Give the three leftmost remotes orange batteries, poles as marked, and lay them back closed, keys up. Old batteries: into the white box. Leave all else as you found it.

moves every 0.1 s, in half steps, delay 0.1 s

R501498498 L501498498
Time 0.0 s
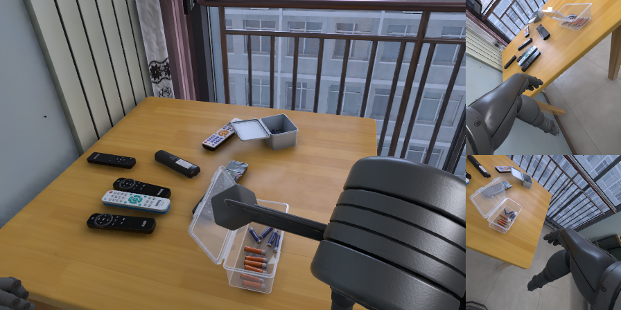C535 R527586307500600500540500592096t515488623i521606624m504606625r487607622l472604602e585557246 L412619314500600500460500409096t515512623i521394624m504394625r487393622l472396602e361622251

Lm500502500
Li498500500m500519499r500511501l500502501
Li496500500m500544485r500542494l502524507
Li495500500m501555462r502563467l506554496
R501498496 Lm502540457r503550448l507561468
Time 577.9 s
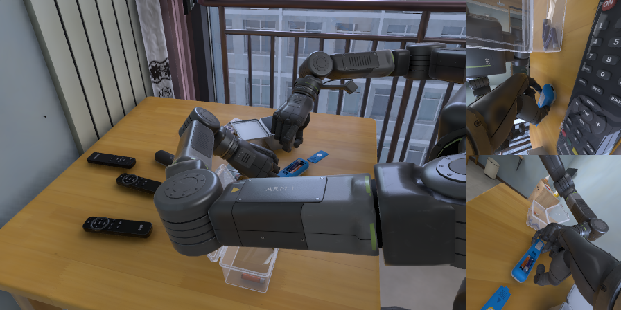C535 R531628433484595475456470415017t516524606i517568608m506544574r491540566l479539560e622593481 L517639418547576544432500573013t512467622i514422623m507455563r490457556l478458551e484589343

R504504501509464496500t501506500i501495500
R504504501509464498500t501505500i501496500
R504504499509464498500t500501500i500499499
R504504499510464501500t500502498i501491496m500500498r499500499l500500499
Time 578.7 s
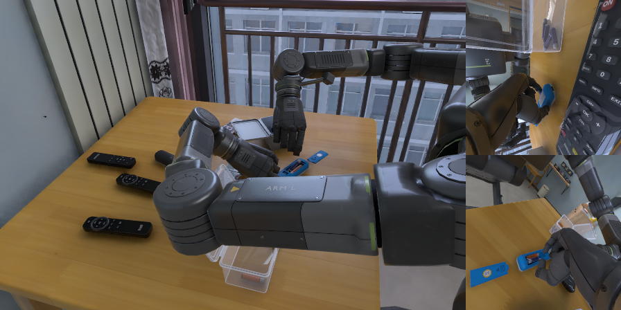C535 R532630434496598482502482402005t517532606i518559607m506543574r490540566l479539559e607591477 L516639418547576544432500573013t512467622i514422623m507455563r490457556l478458551e483588343

R506504500510464503500i499504502r500500501l500500501
R506504500508464502500t500495503m500500501
R506504502507462504500
R506504500509462505500t500499500
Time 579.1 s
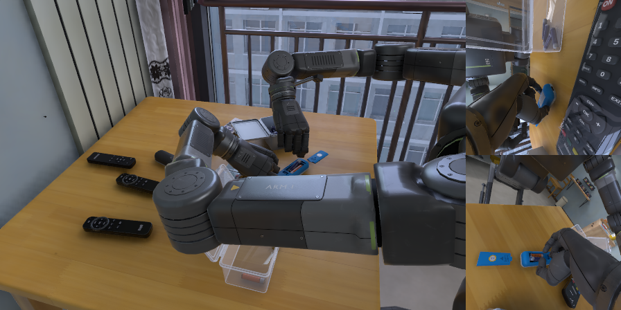C535 R533631434498599487527488404004t518533606i518561608m506543574r490540566l478539560e600589475 L517639418547576544432500573013t512467622i514422623m507455563r490457556l478458551e483588343

R506504500509464505500e472488488
R506504500509464505500
R506504500507464506500
R506506500507464506500
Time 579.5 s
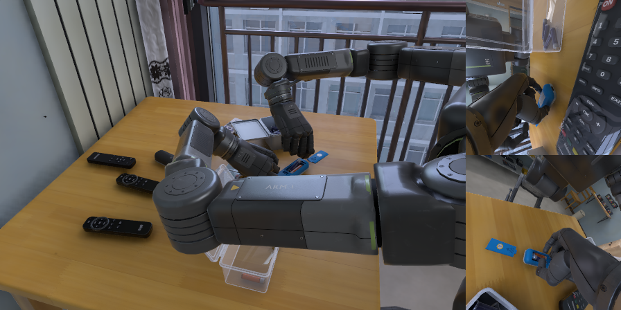C535 R534633434497600493551495414005t518533606i518561608m506543574r490540566l478539560e594587472 L517639418547576544432500573013t512467622i514422623m507455563r490457556l478458551e483588343

R506504502507466506500
R504502499503476503500
hold
hold
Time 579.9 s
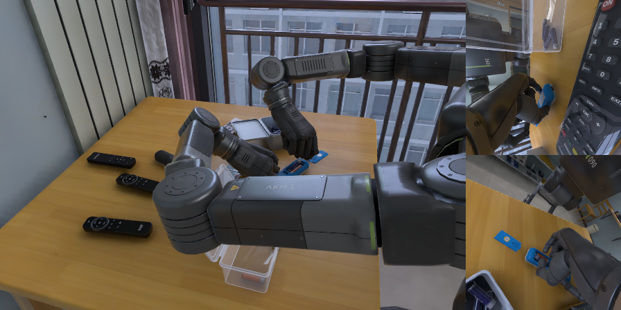C535 R535634435495600495568499426005t518533606i518561608m506543574r490540566l478539560e591587470 L517639418547576544432500573013t512467622i514422623m507455563r490457556l478458551e483588343

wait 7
R502498501
R504498501
hold
R502498501
hold
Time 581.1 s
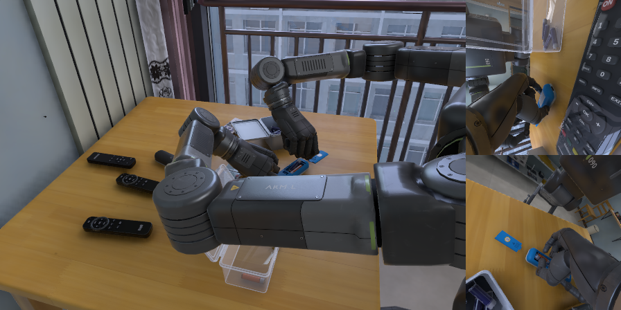C535 R535634435496600495567499426005t518533606i518561608m506543574r490540566l478539560e591587470 L517639418547576544432500573013t512467622i514422623m507455563r490457556l478458551e483588343

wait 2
R504512499501502502500
R504526499501504502500
R504530501e504510501
R502522501
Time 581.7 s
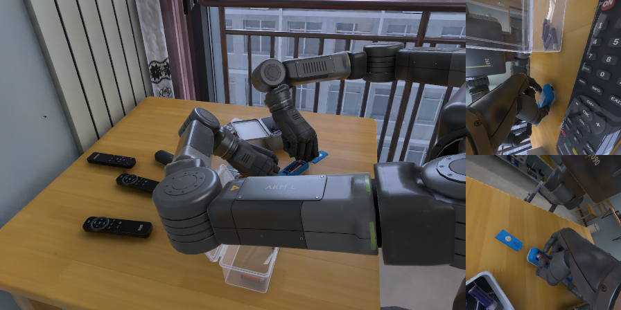C535 R535636435495600496566500425005t518533606i518561608m506543574r490540566l478539560e592588471 L517639418547576544432500573013t512467622i514422623m507455563r490457556l478458551e483588343

R502512501
hold
hold
Rt500505500i501496500
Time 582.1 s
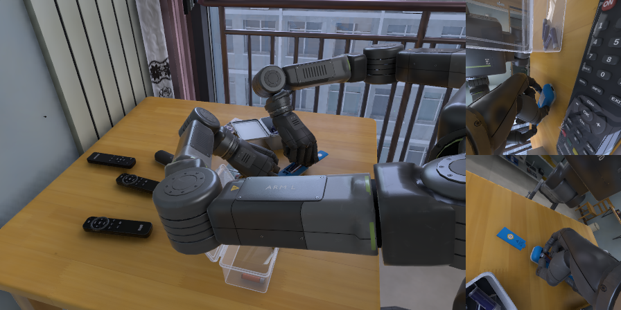C535 R535639435494600495566500425005t518533606i518561607m506543574r490540566l478539560e592589471 L517639418547576544432500573013t512467622i514422623m507455563r490457556l478458551e483588343

hold
Ri500495500
Ri500495500
Rt500498499i500499499r500500499
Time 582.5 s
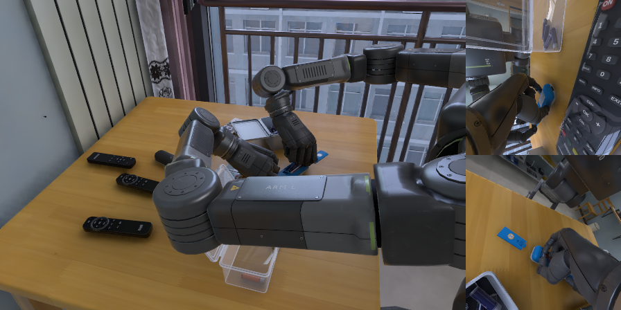C535 R535639435494600496566500425000t517536606i518558608m506543574r490540566l478539560e592589471 L517639418548576544432500573013t512467622i514422623m507455563r490457556l478458551e483588343

R502500499t501501498i501497497m500500498r500500497l501500498
Rm500500497
Rt500503499i500497499m500500497r500500497l501500497
Rm500500497r500500497
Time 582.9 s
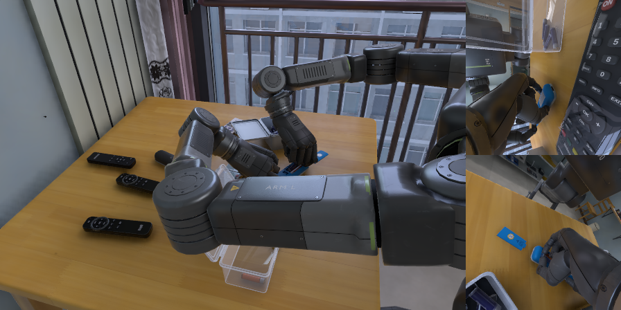C535 R535640435495600496566500425000t518535605i519557607m506543571r490540563l479539558e592589471 L517639418548576544432500573013t512467622i514422623m507455563r490457556l478458551e483588343

Rm500500497r500500497l501500497
Rm500500497r500500497
Rt501504499i501495498m500500497l500500498
R502492499t501508497i502492496m500500497r500501498l500501498
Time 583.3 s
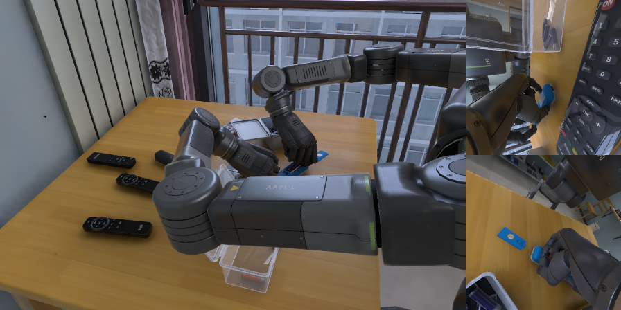C535 R535640435495600496566500425000t517535605i519557608m506543568r490540560l479539555e593589471 L517639418548576544432500573013t512467622i514422623m507455563r490457556l478458551e483588343

R502484499t501511495i502489494m500500497r500501498
R500478500m500501498r500501498l500501498
R500476500t501512494i502489493m500501498r500501498
R499462502500502500500m500501498l500501498
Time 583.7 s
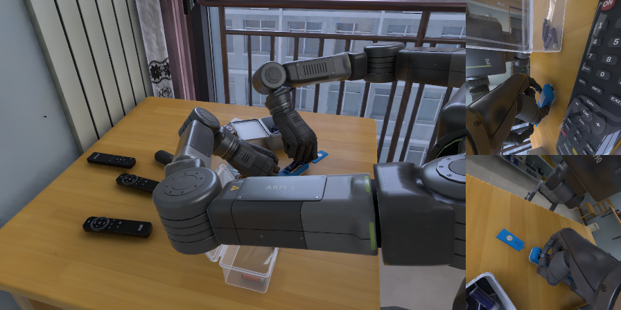C535 R535637435494600496566500425000t517536606i518556608m506544565r490541558l478541553e593588471 L517639418548576544432500573013t512467622i514422623m507455563r490457556l478458551e483588343

R500446508498508499500r500501499
R493434531496528501500r500501499l500501499
R487434556493548504500e535470524
R484442574492562506500e546474529
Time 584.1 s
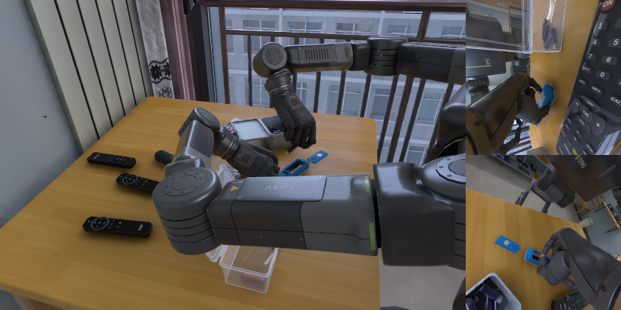C535 R534626439494600494556499417000t517536606i519557608m506545563r490542556l478542551e594584473 L517639418548576544432500573013t512467622i514422623m507455563r490457556l478458551e483588343

R482452580492568508500r499501499e550482528
R482476580492568508500e553498525
R481496578493568509500e552506521
R481516578495568509500e553514517
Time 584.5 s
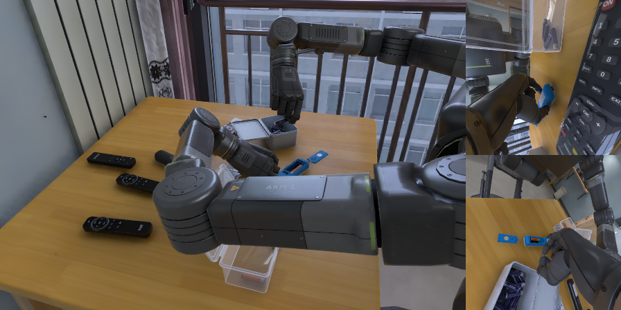C535 R530618455485599493512495401000t517536606i519557608m506545563r490543556l478542551e604580478 L517639418547576544432500573013t512467622i514422623m507455563r490457556l478458551e483588343

R482522574497564510500
R489518547500542508500
R496506515
hold
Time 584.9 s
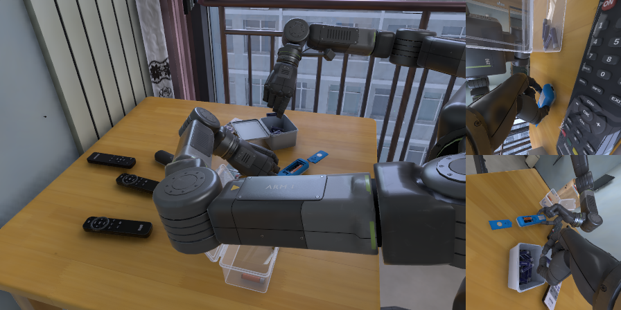C535 R526622468479598498476493403000t517536606i519557608m506545563r490543556l478542551e614583481 L517639418547576544432500573013t512467622i514422623m507455563r490457556l478458551e483588343

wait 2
R502498499500500500500
R502500499
R501516498 Lt508457474i511557472
R501534498
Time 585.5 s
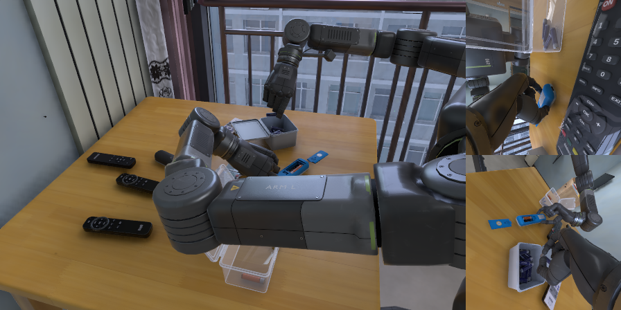C535 R526622468478598498476493403000t517536606i519557608m506545563r490543556l478542551e614583481 L517639418547576544432500573013t512467622i514422623m507455563r490457556l478458551e483588343

R501542498
R501538498
R501522498
R502508499t502509496i502491495
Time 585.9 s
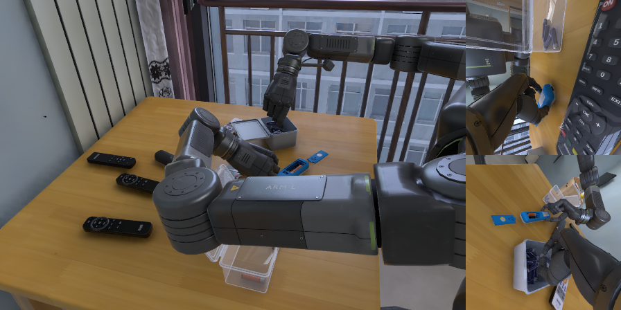C535 R526630468478598498476493403000t517536606i519557608m506545563r490543556l478542551e614587481 L517639418547576544432500573013t512467622i514422623m507455563r490457556l478458551e483588343

Rt500503499i500497499
Rt500499500i500501500
hold
Rt500497500i500502500
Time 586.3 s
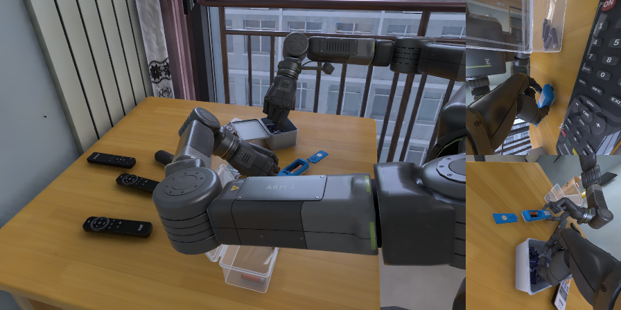C535 R526631468478598498476493403000t517536606i519557608m506545563r490543556l478542551e614588480 L517639418547576544432500573013t512467622i514422623m507455563r490457556l478458551e483588343

Rt500493502i499507500m500499504r500498502l500499501
Rt500494500i499507499m500500506r500498506l501498505
Rm500500506r500498505l500499503
Rm500500506l501499506
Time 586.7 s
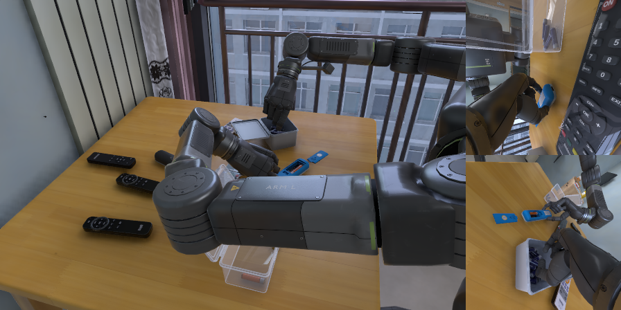C535 R526631468478598498476493403008t517530607i518563608m506544566r490541558l478541553e614588480 L517639418547576544432500573013t512467622i514422623m507455563r490457556l478458551e483588343

Rm500499505r500501504
Rr500501504l501499504
Rm500500502
Rr500500502
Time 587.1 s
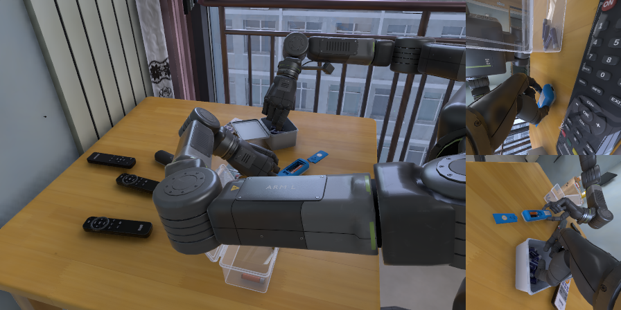C535 R526631468478598498476493403010t517529606i518565607m506543573r490541564l479539559e614588480 L517639418547576544432500573013t512467622i514422623m507455563r490457556l478458551e483588343

hold
Rr500499501
hold
R501478498
R501442498
R500408500t500494500i499506500e494456507
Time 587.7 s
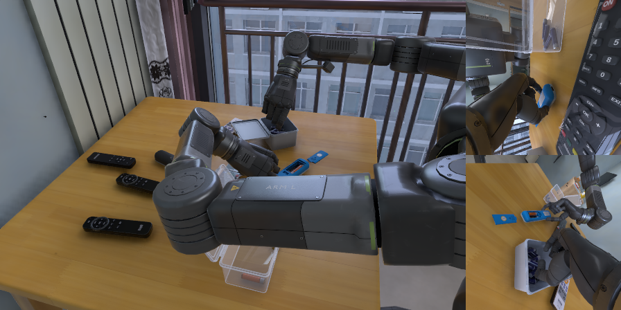C535 R526628468478598498476493403010t517529606i518565607m506544574r490540566l479539559e614587480 L517639418547576544432500573013t512467622i514422623m507455563r490457556l478458551e483588343

R501394498t499489501i498512500e492446506
R502396492t497485505i497516505e491450504
R503406482t497484512i498517514e494460500
R506428464501500498500t499485515i499514516
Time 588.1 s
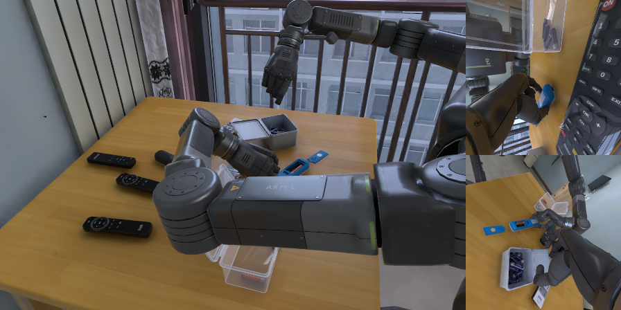C535 R526608467478598498476493403030t516516610i515579611m506544574r490540566l479539559e614578482 L517639418547576544432500573013t512467622i514422623m507455563r490457556l478458551e483588343

R508454440t501485512i501511511
R510482418501500496500t502491506i500508504
R512500402499500496500
R513510394499500496500t500498500i500502500e496502499
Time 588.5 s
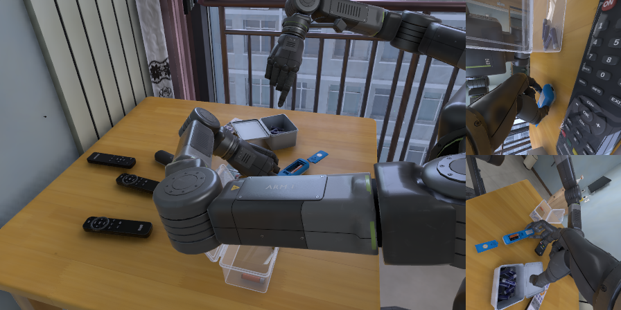C535 R528600454480598499476494403055t516499624i515595625m506544574r490540566l479539559e614574482 L517639418547576544432500573013t512467622i514422623m507455563r490457556l478458551e483588343

R514512390499500496500t499498500e492498498
R509512391501502496500
R504514393501502496500
R498516394501500496500
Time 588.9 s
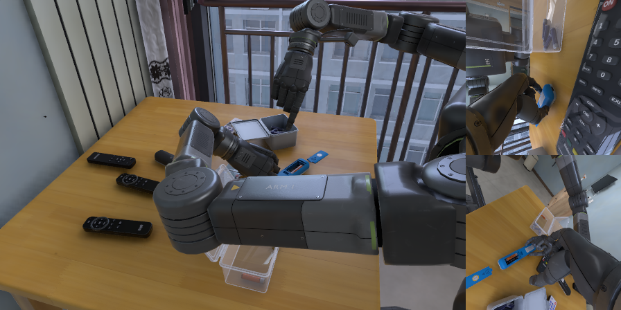C535 R530603432483599500475496403057t515497624i515596625m506544574r490540566l479539559e612574482 L517639418547576544432500573013t512467622i514422623m507455563r490457556l478458551e483588343

R491518396499500496500
R484518398499500496500e440498477
R478520399499500496500e433496471
R471522401501500496500e427498463
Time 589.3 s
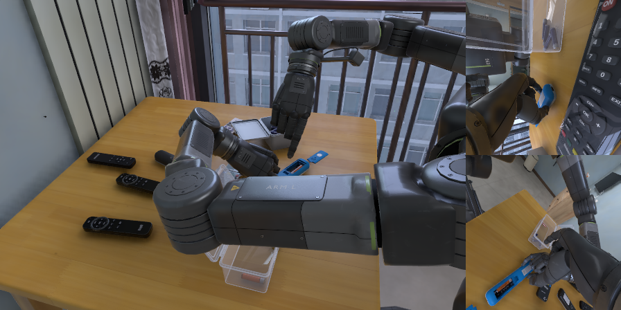C535 R527608408487599500474497403057t515497624i515596625m506544574r490540566l479539559e598573476 L517639418548576544432500573013t511467622i514422623m507455563r490457556l478458551e483588343

R466524404e423502454
R459528406501500498500e423504448
R453530406501502496500e421506441
R451530408501502496500e423508433
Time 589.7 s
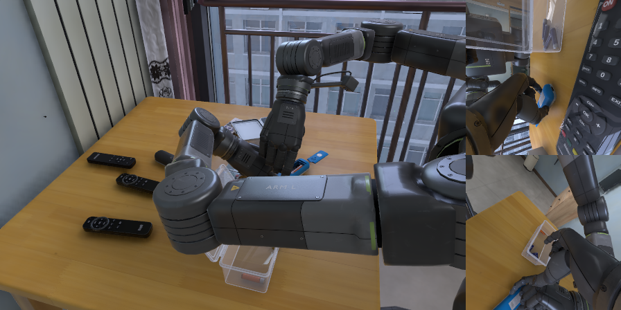C535 R520613391490599501474498403057t515497624i515596625m506544574r490540566l479539559e586573469 L517639418548576544432500573013t511467622i514422623m507455563r490457556l478458551e483588343

R449528407e426510428
R450528410501500498500e432510423
R450530410499500496500e435512418
R459522429
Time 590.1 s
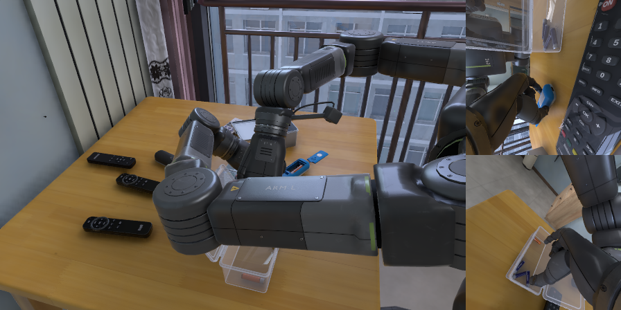C535 R509619372493600502474500404057t515497624i515596625m506544574r490540566l479539559e571575454 L517639418548576544432500573013t511467622i514422623m507455563r490457556l478458551e483588343

R480510466
hold
Lt510457474i511557473
hold
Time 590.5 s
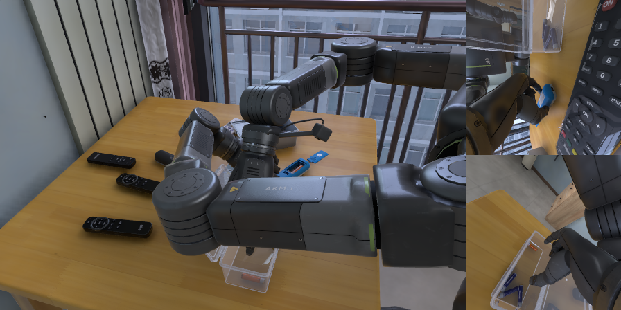C535 R505622365494600502474500404057t515497624i515596625m506544574r490540566l479539559e565576445 L517639418548576544432500573013t511466622i514422623m507455563r490457556l478458551e483588343

R502498499
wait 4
R503522490505500514500
R503548480508500525500
R504562478508500525500
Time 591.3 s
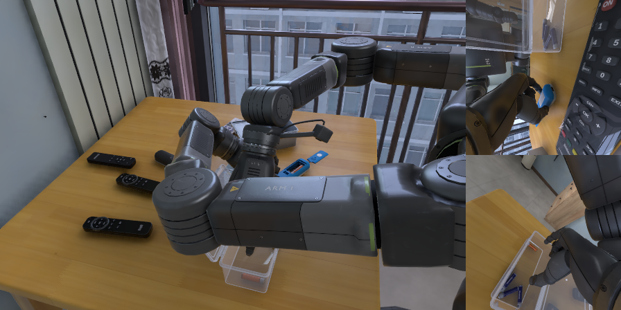C535 R505623364491600502473500404057t515497624i515596625m506544574r490540566l479539559e565577445 L517639418548576544432500573013t511466622i514422623m507455563r490457556l478458551e483588343

R504556486505500518500e505548495
R502544492503500511500e507550496
R502530499e505534497
R502520501 Lt511457474
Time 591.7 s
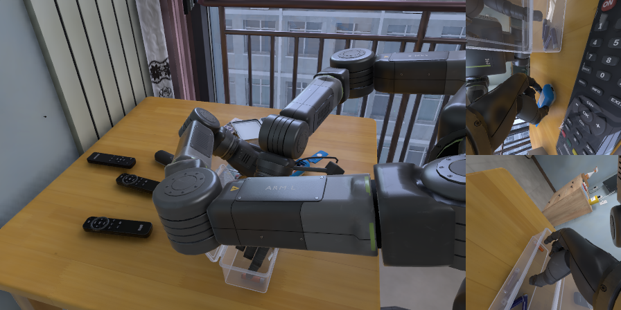C535 R505635361477597506474500404057t515497624i515596625m506544574r490540566l479539559e566584445 L517639418548576544432500573013t511466622i514422623m507455563r490457556l478458551e483588343

R502514501t500504500i500497500
R503510503t500506500i500494500
R503506505i500494499
R502504507t500504498i500497499
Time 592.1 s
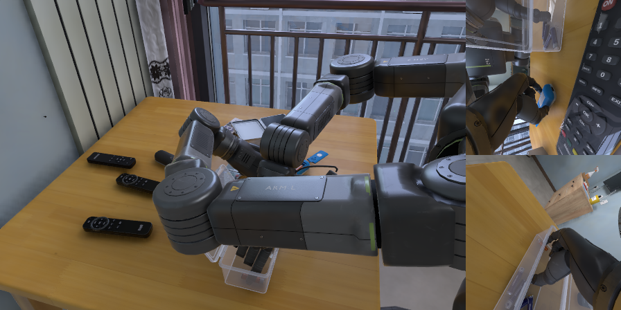C535 R505639361477597507473500404052t515501624i515593625m506544574r490540566l479539559e566587445 L517639418548576544432500573013t512467622i514422623m507455563r490457556l478458551e483588343

R502504507t500506501i500495501m500500499r500500499l500500499e506518502
R504506507t500500499i500498497m500500501r500501500l500500501
R504510507t500503494i500495492
R502514509t500503492m500500501r500500501l500500501
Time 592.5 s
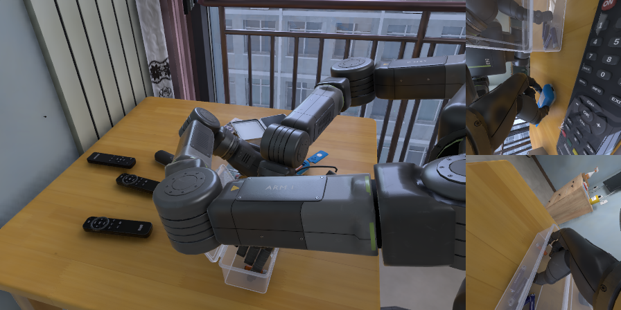C535 R505639362477597506474500404044t515506624i515587625m506544574r490540565l479539559e567589445 L517639418548576544432500573013t512467622i514422623m507455563r490457556l478458551e483588343

R502514507t501505490i500496490
R502512501499500498500t502510488i501492490
R503510497497500497500t503513491i502489492
R504504495495500496500t502513494i502490496
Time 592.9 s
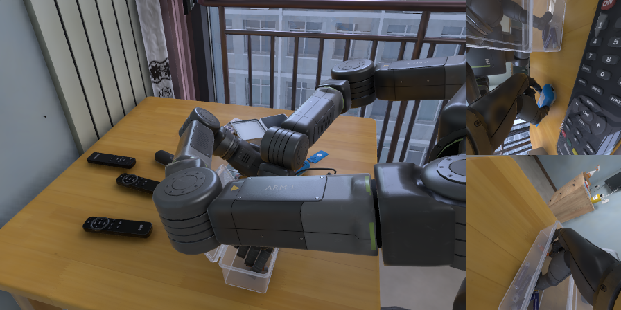C535 R505642363478597507473501404031t516514610i516578610m506544575r490540566l478539560e567591445 L517639418548576544432500573013t512467622i514422623m507455563r490457556l478458551e483588343

R504500495494500498500t501510498i501491499
R504500495494500498500t500509499i500495500
R504500495494500498500t500506500i500495500
R503502497494500498500t501504500i501495500
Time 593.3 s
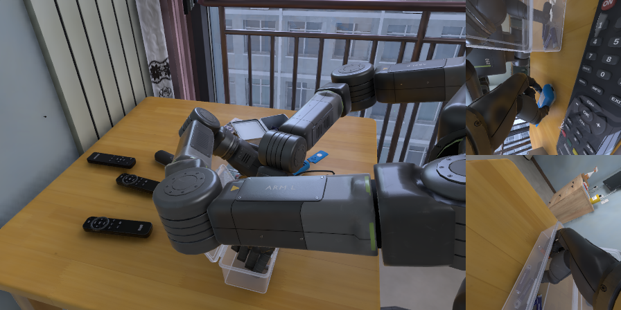C535 R506643362480598503473497404013t517527606i517568608m506544575r490540566l478539560e568593445 L517639418548576544432500573013t512467622i514422623m507455563r490457556l478458551e483588343

R502504499494500498500t501504500i501495500
Rt500499500i500496500
Rt500501500i500498500
Rt500501500
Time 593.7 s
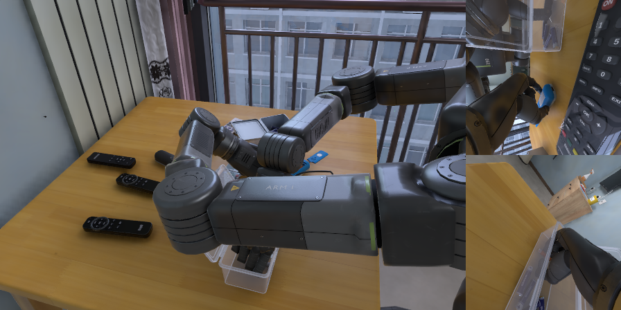C535 R506644362480598500473494404007t517531606i518563608m506544575r490540566l478539560e569594445 L517639418548576544432500573013t512467622i514422623m507455563r490457556l478458551e483588343

Rt500500499i500497499m500500499r500500499l501500499
Rt501502499i501495498m500500497r500500497l501500497
hold
Rt500502500m500500497r500500497l501500497
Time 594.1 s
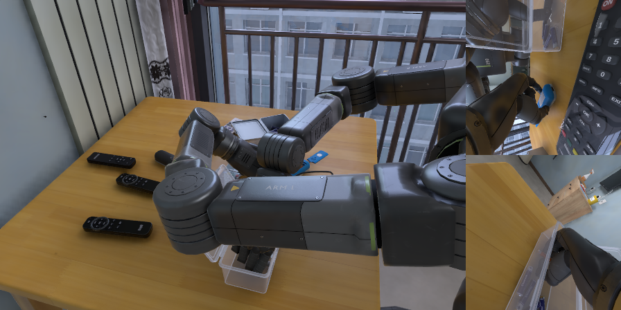C535 R506644362481598500473495404004t518532605i519559606m507544573r490540565l479539558e569594445 L517639418548576544432500573013t512467622i514422623m507455563r490457556l478458551e483588343

Rt500502500i500498500m500500497r500500497l501500497
Rt500502500i500498500m500500497r500500497
Rt500502500i500498500m500500497r500500497l500500498
Rt500502500i500497500m500500497r500501497l500501498
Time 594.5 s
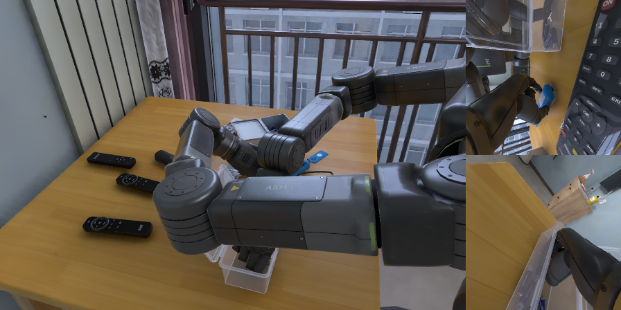C535 R506644362481598500473495404001t518534605i519557606m507544569r490540561l479539555e569594445 L517639418548576544432500573013t512467622i514422623m507455563r490457556l478458551e483588343

R502492501m500500497
R502486501t500502500l500501499
R502482501m500501499r500501499l500501499
R502478501r500501500l500501500
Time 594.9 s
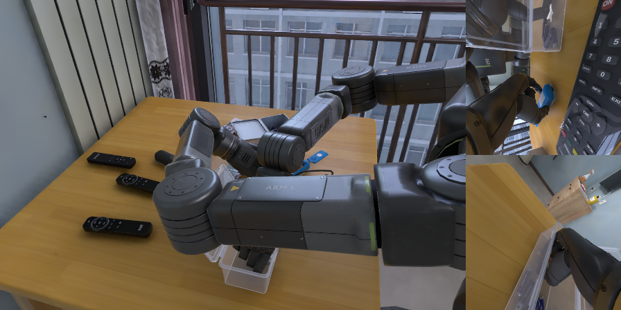C535 R506643362481598500473495404000t518535606i519556607m507544566r490541559l479540553e569593445 L517639418548576544432500573013t512467622i514422623m507455563r490457556l478458551e483588343

R502462501m500500501r500501501l500500501
R502444501m500500502
R502428499r500500501
R502424499e491456504
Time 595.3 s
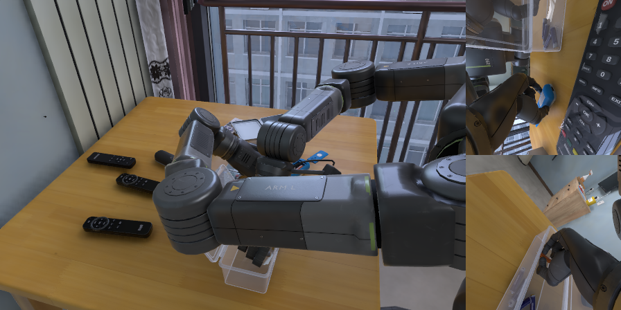C535 R506636362481598500473495404000t517535606i519556607m507544566r490542559l478541554e568590446 L517639418548576544432500573013t512467622i514422623m507455563r490457556l478458551e483588343

R502448499
R502478501
hold
hold
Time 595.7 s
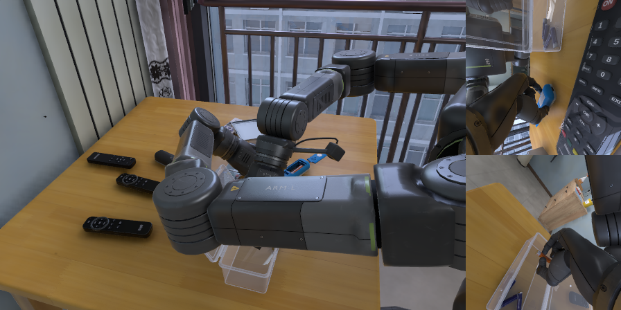C535 R506625362481598500473495404000t517535606i519556607m507544567r490542560l478541554e567584447 L517639418548576544432500573013t512467622i514422623m507455563r490457556l478458551e483588343

hold
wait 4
R515474535499484496500e512472524
R527448570498470491500e524464542
R531430590498466491500e529470545
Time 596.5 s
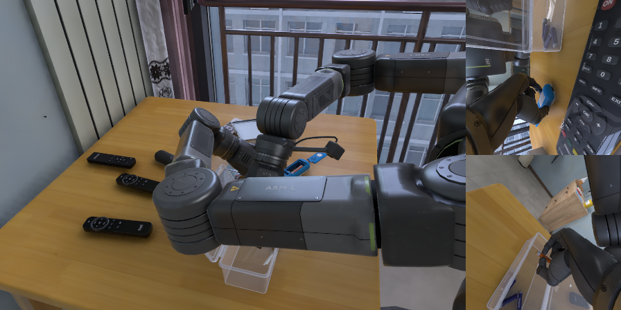C535 R507624364482598499477495403000t517535606i519556607m507544567r490542560l478541554e567582448 L517639418548576544432500573013t512467622i514422623m507455563r490457556l478458551e483588343

R534432586499464489500e525484536
R534436586499462487500e521482529
R534442588500462485500t500503499i500496498
R535452591501462488500i501496498m500500499r500500499
